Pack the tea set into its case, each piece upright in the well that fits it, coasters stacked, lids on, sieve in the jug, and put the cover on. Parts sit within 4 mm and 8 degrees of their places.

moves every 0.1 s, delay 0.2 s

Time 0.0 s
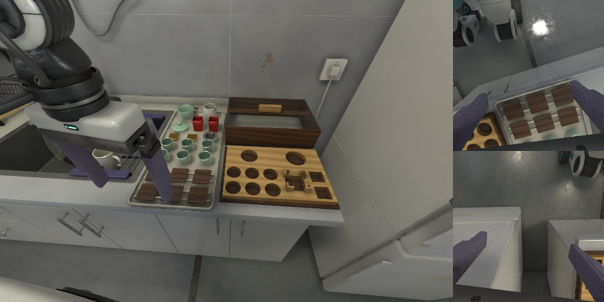C544 R619571285500600500403500523128e628503210 L458571296500600500403500523128e386497274

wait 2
L498500502500499500500
L495499504501497500500
L491499506501495499500e493503492
L488499508502494499500e490504489
L485498511502493499500e489507488
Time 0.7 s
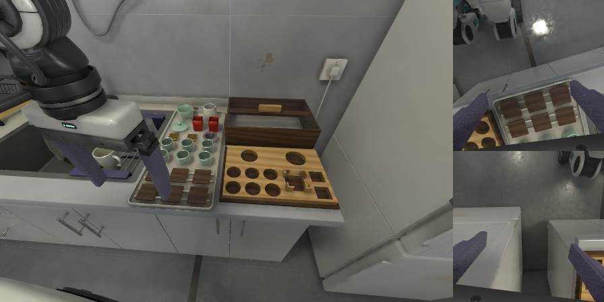C544 R619571285500600500403500523128e628503210 L455571298501600501402500519128e384498272

L482498512502491498500e487509486
L480499512502490497500e486513485
L479501512502489497500e485515485
L478503511501489497500e485518485
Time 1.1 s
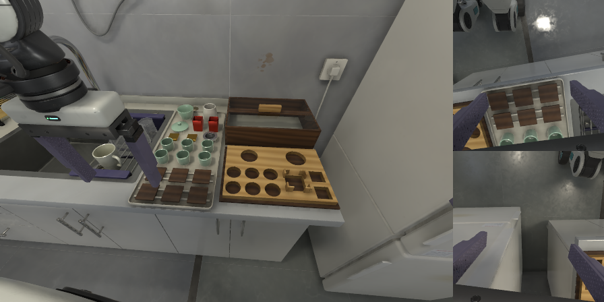C544 R619571285500600500403500523128e628503210 L448571303504600504400504506128e378503266

L478505511501489496500e485521485
L479507510501489496500e485525486
L481510509499489495500e487527489
L485513508498491495500e489530494
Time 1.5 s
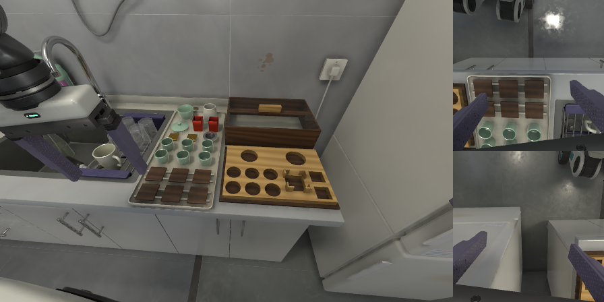C544 R619571285500600500403500523128e628503210 L439573308510599507401510489128e371513259

L489516507498492495500e491532497
L494518506498494495500e493533499
L500520506497496495500e496534505
L505521505497498495500e500533511
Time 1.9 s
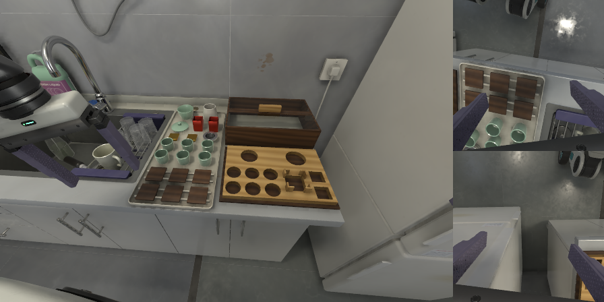C544 R619571285500600500403500523128e628503210 L434579311518598505405519477128e367527258

L510521505497500496500e503534515
L515520505497502498500e506533520
L519519506497504499500e509526523
L521517506498505500500e513522526
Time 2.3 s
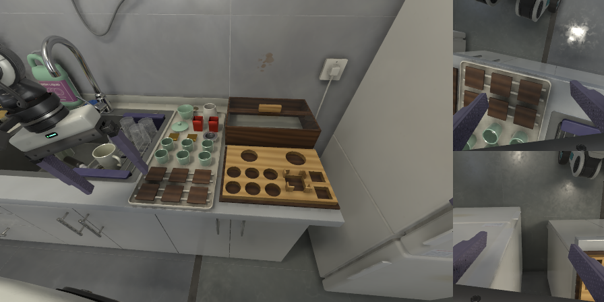C544 R619572285500600500403500523128e628503210 L438589313524597500406523475128e369543264

L523515506498506501500e515518528
L523513506499507503500e517514529
L522511506501508504500e517508527
L520509505501508505500e516502525
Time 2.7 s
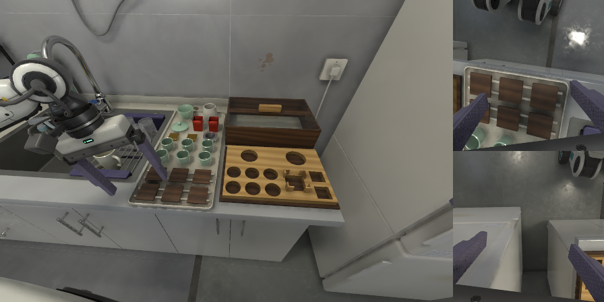C544 R619571285500600500403500523128e628503210 L448595316522597495404521483128e375550276

L518507506502507506500e519500526
L515505506502507506500e518499523
L512504506502507506500e516495520
L510502506503506506500e514493517
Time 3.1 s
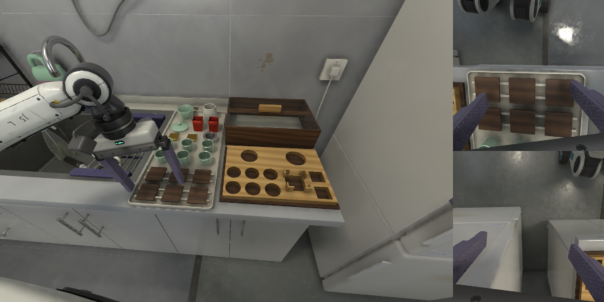C544 R619571285500600500403500523128e628503210 L455598318513599495401512495128e383551287

L509501505503505506500e513494515
L506501505503504505500e511492512
L504500504503503504500e509493509
L503500503502503503500e506497506
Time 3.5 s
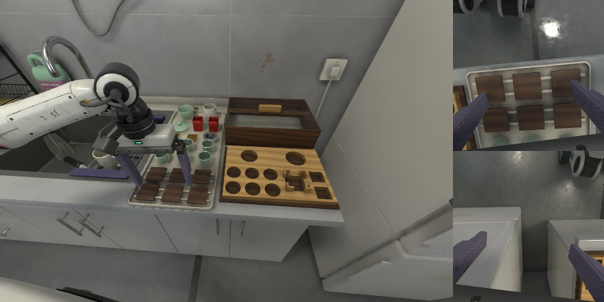C544 R619571285500600500403500523128e628503210 L459599321503600498400503503128e389548294

L502500502501502502500
hold
hold
hold
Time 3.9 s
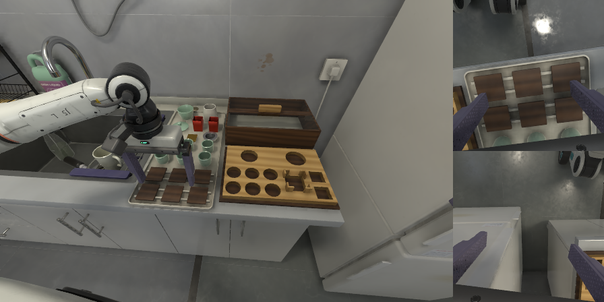C544 R619571285500600500403500523128e628503210 L460599322500600500400500506128e391547296

R495500496 L500504500500500500460
R489500490 L500510500500500500460
R479500482 L500517500500500500460
R470499474 L500521500
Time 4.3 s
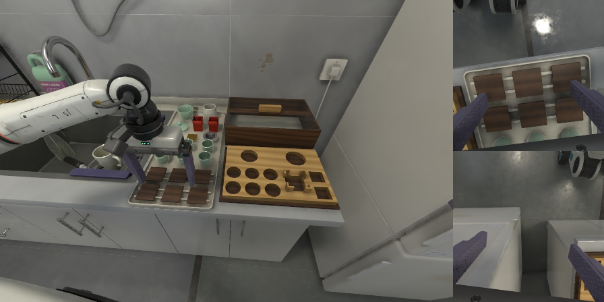C544 R617572282500600500403500523128e628503208 L460601322500600500400500506128e391548296

R464500469 L500518500501500499460
R462500466 L500512500501500499468
R463500467 L500506500500500500500
R466500470
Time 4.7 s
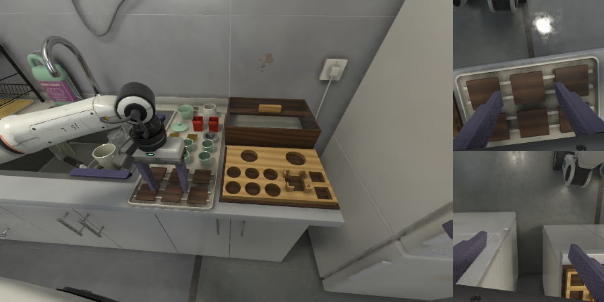C544 R602571270501600501403500523128e630508200 L460609322501600500400501506064e390551295

R475500478
R484500487
R493500494
R498500498
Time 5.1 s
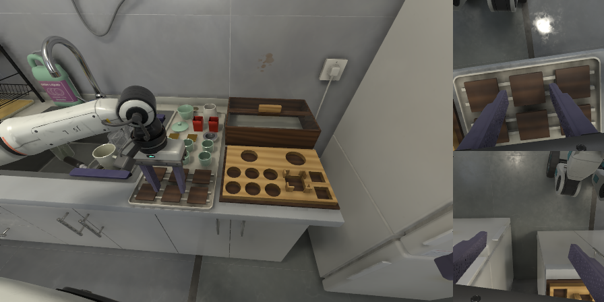C544 R591571260501600501403501523128e630510196 L460609322500600500400500506064e390551295

hold
hold
L500505500
L501511500
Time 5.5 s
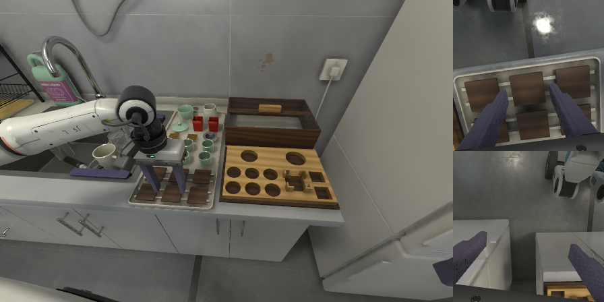C544 R591571260500600500403500523128e630510196 L460609322500600500400500506064e390551295

L501513500
L500512501501500500460
L500509500501500500460
L500504500500500500460
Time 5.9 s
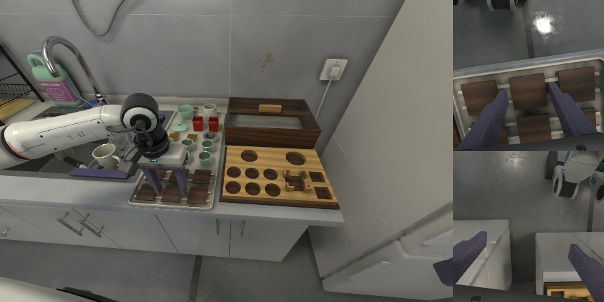C544 R591571260500600500403500523128e630510196 L460614322500600500400500506064e390553295

L500501500500500500460
L500500500500500500490
L500500500500500500490
L500500500500500500490
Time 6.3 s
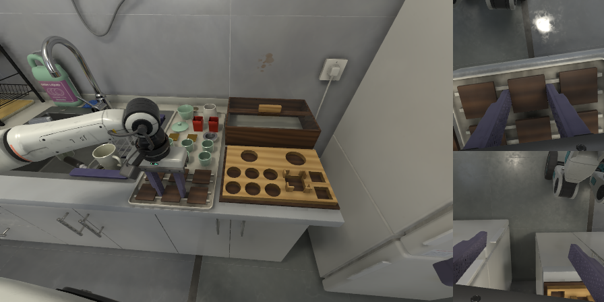C544 R591571260500600500403500523128e630510196 L460615322500600501400500506055e390553295

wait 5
L500495500
L503488500
L514482501
L526480502
L538484504e533496525
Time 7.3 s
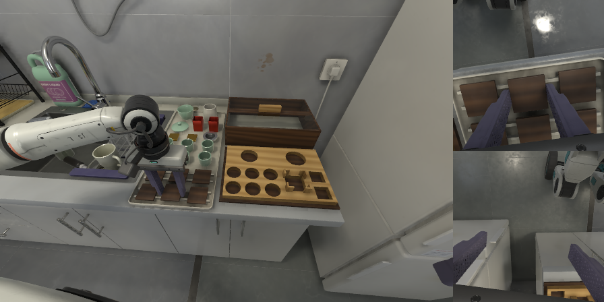C544 R591571260500600500403500523128e630510196 L462612322500600501400500506055e393552297

L546490504
L550493504
L552494505
L552494504
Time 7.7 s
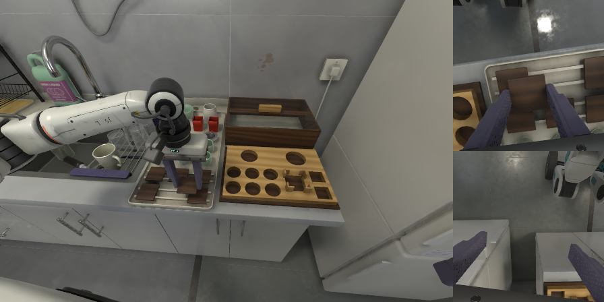C544 R591571260500600500403500523128e630510196 L479605324500600500400500506055e410551308

L551494504
L551494504e547488511
L552494505e547482508
L552494505
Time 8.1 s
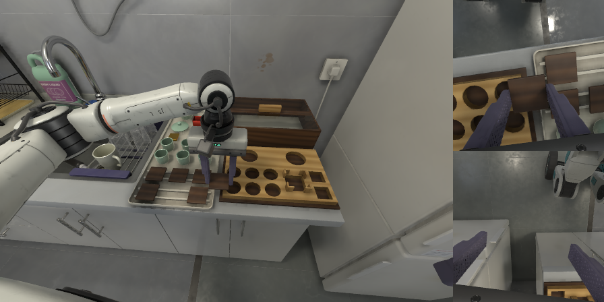C544 R591571260500600500403500523128e630510196 L501603326499600500400499506055e432548314

L551494505
L551494505
L552494505
L552495505
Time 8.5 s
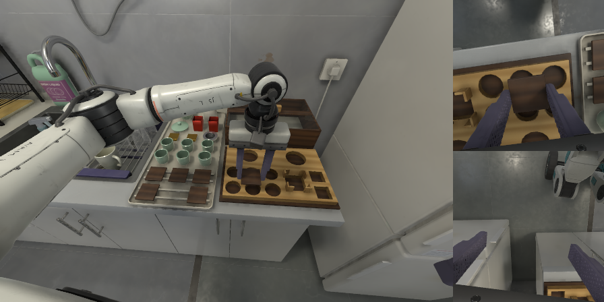C544 R591571260500600500403500523128e630510196 L524600328499600500400499506055e454543315

L551496505
L546500505
L539506504
L523511503
